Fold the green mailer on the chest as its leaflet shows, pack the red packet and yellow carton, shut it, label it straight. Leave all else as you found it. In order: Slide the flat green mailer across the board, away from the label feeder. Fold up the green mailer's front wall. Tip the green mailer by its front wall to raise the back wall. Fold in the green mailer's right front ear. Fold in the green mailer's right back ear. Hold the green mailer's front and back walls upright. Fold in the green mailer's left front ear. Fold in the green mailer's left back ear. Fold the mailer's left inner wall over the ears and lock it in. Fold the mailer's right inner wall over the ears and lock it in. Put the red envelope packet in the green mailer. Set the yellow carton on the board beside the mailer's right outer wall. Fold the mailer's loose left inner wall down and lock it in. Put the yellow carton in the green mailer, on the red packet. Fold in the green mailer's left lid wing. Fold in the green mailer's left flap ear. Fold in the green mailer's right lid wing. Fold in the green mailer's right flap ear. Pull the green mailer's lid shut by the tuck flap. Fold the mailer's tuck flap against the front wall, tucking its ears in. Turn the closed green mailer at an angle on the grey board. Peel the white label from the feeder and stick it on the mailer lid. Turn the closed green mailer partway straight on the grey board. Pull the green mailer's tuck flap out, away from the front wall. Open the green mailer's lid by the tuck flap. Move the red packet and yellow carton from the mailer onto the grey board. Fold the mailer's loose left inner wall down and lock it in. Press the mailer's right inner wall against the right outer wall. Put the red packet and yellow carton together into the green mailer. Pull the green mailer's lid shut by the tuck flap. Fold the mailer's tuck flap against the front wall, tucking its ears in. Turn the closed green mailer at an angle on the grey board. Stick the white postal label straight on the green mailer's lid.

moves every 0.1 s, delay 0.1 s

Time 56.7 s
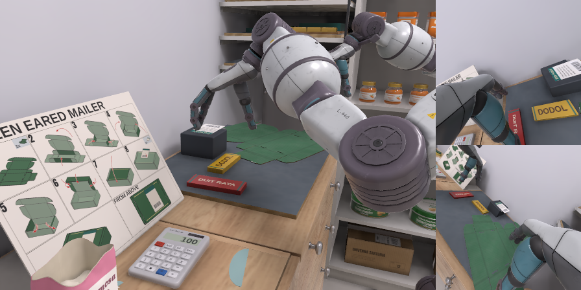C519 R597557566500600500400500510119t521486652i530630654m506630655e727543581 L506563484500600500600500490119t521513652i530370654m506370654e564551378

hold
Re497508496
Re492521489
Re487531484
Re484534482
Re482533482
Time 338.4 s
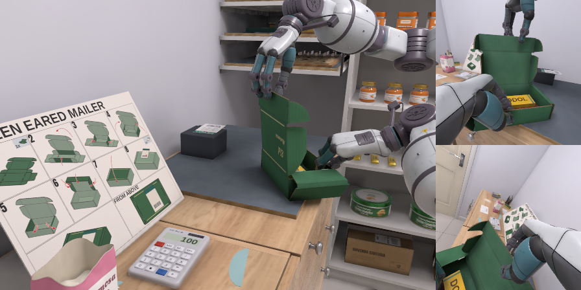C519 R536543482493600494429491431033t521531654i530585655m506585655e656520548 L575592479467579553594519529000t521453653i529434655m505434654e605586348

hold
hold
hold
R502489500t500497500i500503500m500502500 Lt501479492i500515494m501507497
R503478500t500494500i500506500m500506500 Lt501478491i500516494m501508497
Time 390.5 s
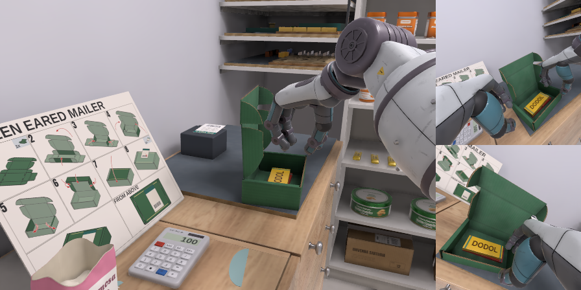C519 R561574481503600493415506553051t521523653i530594654m506594654e667534547 L544556425508594532580514441026t521465653i530419655m506419654e593557292

R515495535493515490500 L512488516502494499500
R510496529493514490500 L507490514502495499500
R504497523493514491500 L500491513501496499500
R500498519493514490500 L497491513501496499500
R500499518493515490500 L495491513501496500500
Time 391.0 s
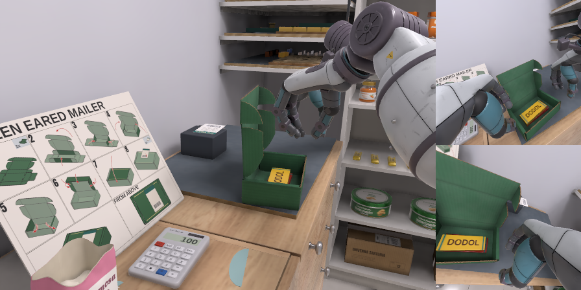C519 R565572494517596478434528570051t521523653i530594654m506594654e670533549 L546550433506593536585514449026t521465653i530419655m506419654e590561302

R500499518493515490500 L496491512501496500500
R502499518493514491500e495495500 L496491512501496500500
R502498518493514491500e496488504 L497491512501496499500
R501498519493515491500e496482507 L497491513501496499500
R501499519493515490500e496480508 L496491513501496500500
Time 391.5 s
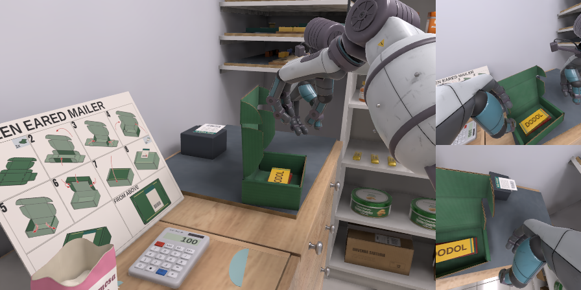C519 R566571502524588460460547579051t521523653i530594654m506594654e668529550 L544546439505592538588514455026t521465653i530419655m506419654e586563312

R501499519493514491500e497479508 L496491513502496500500
R502499519492514491500e498480507 L496490512502496500500
R502499518492514491500e498481506 L497491512501496499500
R501502512493515491500e495484504 L494492513501496499500
R499506505493515491500e493486502 L490493513501496500500
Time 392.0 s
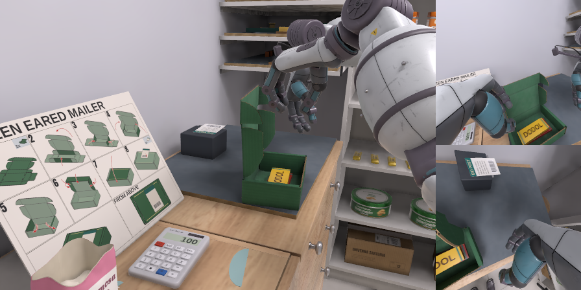C519 R567570510525578442489561578051t521523653i530594654m506594654e667519553 L542541446503591540591514462026t521465653i530419655m506419654e583563321

R498509501493514491500e492489501 L488494513501497500500
R498509501493514491500e492490500 L487494513501497500500
R499509502493514491500e493497498 L488495513501497499500
R499509502492515491500e494502497 L489493513501497500500
R500509501492515491500e495501497 L489493514501497500500
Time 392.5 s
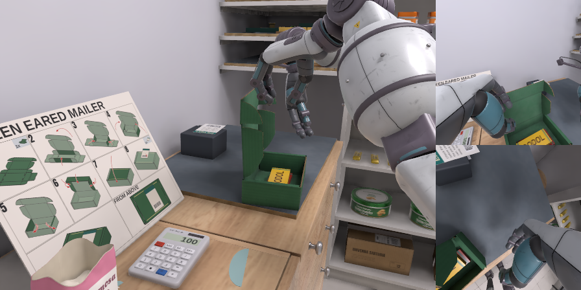C519 R566574510520565427519570568051t521523653i530594654m506594654e663516553 L536538452501591542593514467026t521465653i530419655m506419654e579562330

R500510500492514491500e495498499 L489494514501497500500
R499508501493514491500e496499498 L488493513501497500500
R500510501493514491500e496505497 L488495513501497500500
R499508501493514491500 L488494513501497500500
R500508501493514491500 L487494513501497500500
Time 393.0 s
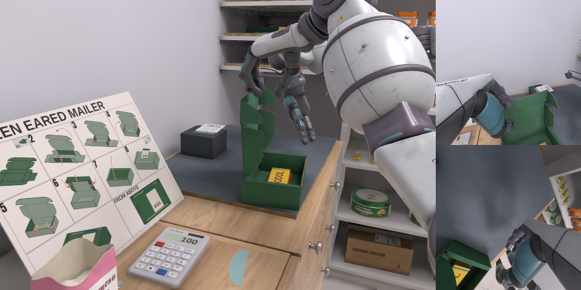C519 R565578510510552415547573550051t521523653i530594654m506594654e661517551 L530535459500590543595514472026t521465653i530419655m506419654e576560339

R500506500495509494500 L477497512501498500500
L468498511
L475499506
hold
hold
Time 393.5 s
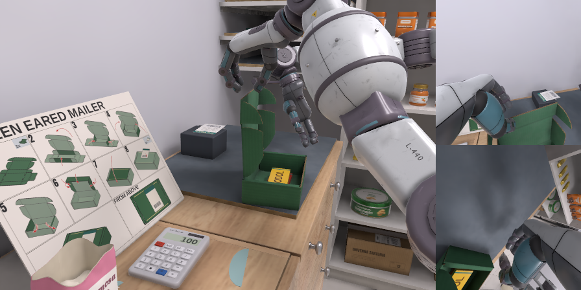C519 R565580510506548413554572543051t521523653i530594654m506594654e661519551 L519534464500590544596513474026t521465653i530419655m506419654e573558344

L501499500
hold
hold
R499501500 L499501501
R499501500
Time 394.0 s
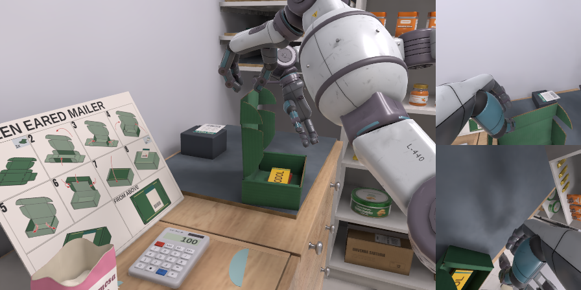C519 R565580510506548413554572543051t521523653i530594654m506594654e661519551 L519534464499590544596514474026t521465653i530419655m506419654e573558344

hold
L500500500
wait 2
L500516501
L500530501t500499500i500502500m500502500
L500527501t500496500i500505500m500505500
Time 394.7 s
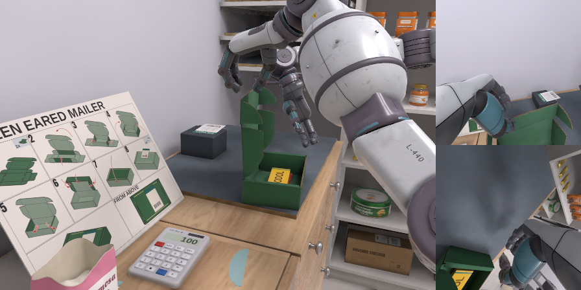C519 R565580510506548413554572543051t521523653i530594654m506594654e661519551 L519538464499590544596514474026t521465653i530419655m506419654e576561342

L499510500i500505500
Lt500496500i500505500m500505500
Lt500497500i500505500m500505500
Lt500497500i500505500m500505500
R500500500 Lt500497500i500506500m500505500
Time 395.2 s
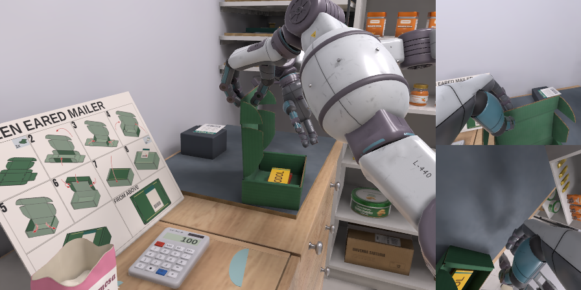C519 R565580510506548413554572543051t521523653i530594654m506594654e661519551 L519543464499590544596514474013t521460653i530426655m506427655e577562342

Lt500497500i500506500m500505500
Lt500497500i500506500m500505500
Lt500496501i500505500m500505500
hold
Lt500499500m500501500
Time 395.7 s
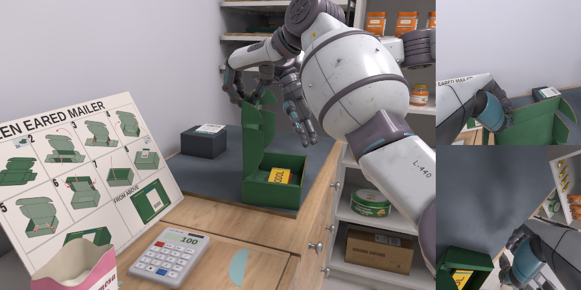C519 R565580510506548413554572543051t521523653i530594654m506594654e661519551 L519542464499590544596514474001t521455654i530434655m506434655e577562342

Lt500497498i500504498m500501499
Lt501493497i500506497m500502498
L504501499t501490496i499507497m500503498
L522503494501500505500t501491497m500502499
L541506489503500509500
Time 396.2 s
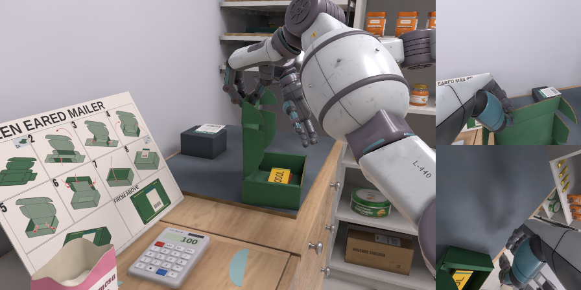C519 R565580510506548413554572543051t521523653i530594654m506594654e661519551 L520543464499590544596514474000t522454653i530435654m506435654e578563340

L544510488503500511500i500506498e525521472
L535512490503500511500
L527513493502500511500
L525515494503501510500
L525518494503501510500
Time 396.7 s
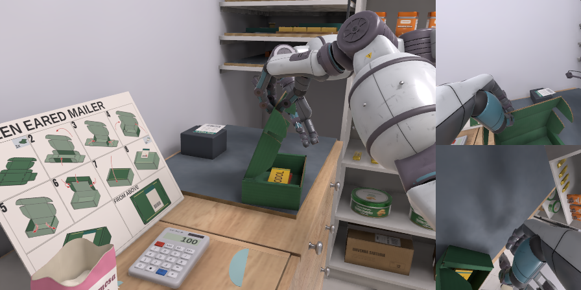C519 R565580510506548413554572543051t521523653i530594654m506594654e661519551 L538546459481585549591534476000t521455653i530436654m506435654e591573328

L526521494503500511500
L525523494503500512500e533517477
L526526495503500512500t501493498i500503499e536516475
L531531494503500511500t500497500i500501500m500501500e543517475
L537535493503500509500t500499500i500499500m500501500e550519476
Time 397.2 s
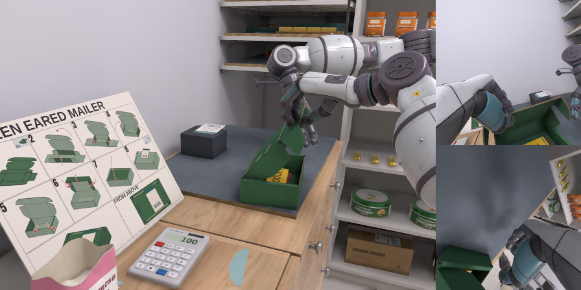C519 R565580510506548413554572543051t521523653i530594654m506594654e661519551 L551555456465577553582553478000t521456653i530437654m506434654e608581316

L533536494502500505500t501500500m500499500e545515480
L524532496t501499499i500498500e534510485
L517529497t501499499m500499499e526506488
L516532496m500501499
L516539496499500498500t501501499i500496500m500499499
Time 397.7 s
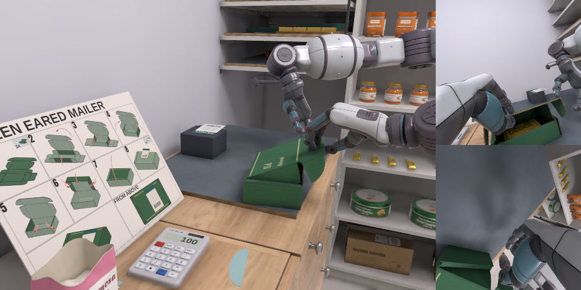C519 R565580510506548413554572543051t521523653i530594654m506594654e661519551 L564571453460573555578559479007t521460653i530435654m505430655e626587308

L515544496499500496500t501505499i500489500m500493499e525504488
L511533497t501509499i500485500m501489499
Lt501509499i500487500m501488498
Lm501491499
L499500500t500501501
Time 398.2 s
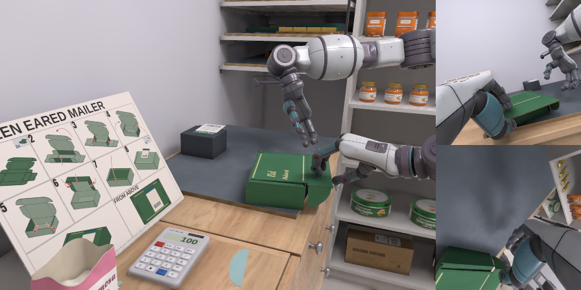C519 R565580510506548413554572543051t521523653i530594654m506594654e661519551 L569585452462575554580556479031t522470652i530420654m506417653e633588306

Lt500497501
Lt500495501m499500501
Lm499501501
L500500499m499502501
Lm500503501
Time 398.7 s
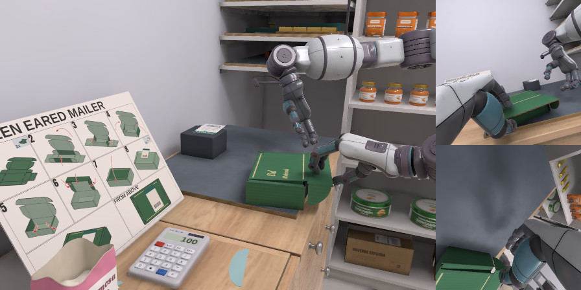C519 R565580510506548413554572543051t521523653i530594654m506594654e661519551 L569585452462575554580556478031t522467653i530418654m506413654e633588305

Lm500504500
hold
L500500500m500504500
R498501495503498500500 Lm500503500
R494503485507495499500e486494495
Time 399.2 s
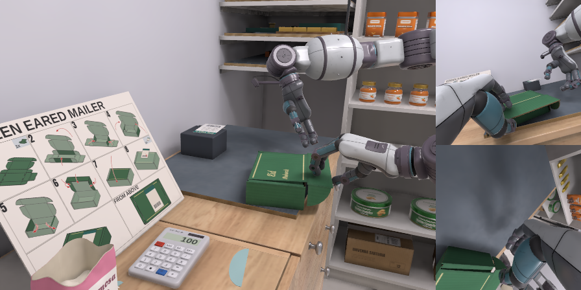C519 R565580510506549413554572544051t521523653i530594654m506594654e661519550 L569585451462575554580556478029t522467654i530418654m506417655e633588305

R491504477510493497500e476487493 Lm500502499
R490505475511492497500e472485490
R490506475511492497500e471485488
R491505475511491497500e470483487
R493509480509493498500e475487489
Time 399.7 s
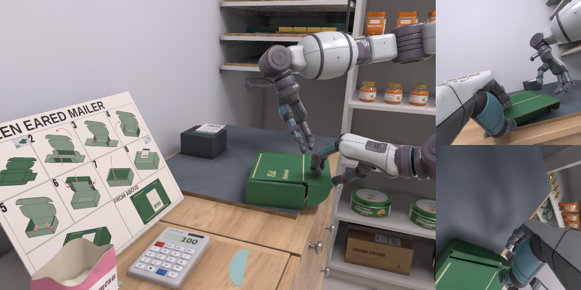C519 R561583499518562424550561562051t521523653i530594654m506594654e647512545 L569585451462575554580556479028t522466654i530418654m506419654e633588305

R496514488504497499500e487498493
R499517495500501500500e497506496 Lm500499500
R501520498498502500500
R500515499498501501500 L508499498501499499500t500502500i500498501m500497500
R499508499 L523498491503496496500m500497500
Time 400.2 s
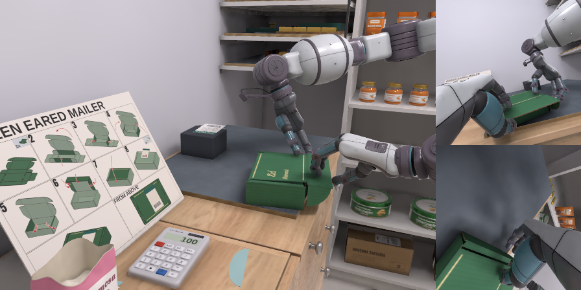C519 R560591494522565427549558566051t521522653i530594654m506594654e644514543 L569585451462575554580556479028t522466654i530418654m506418654e634588305

R500503499 L524494484505493493500m500498500e531506496
L510489479507490491500e524504496
Rt502500500 L492485477509488490500e515502498
L485485477509488488500
L485485477509488488500
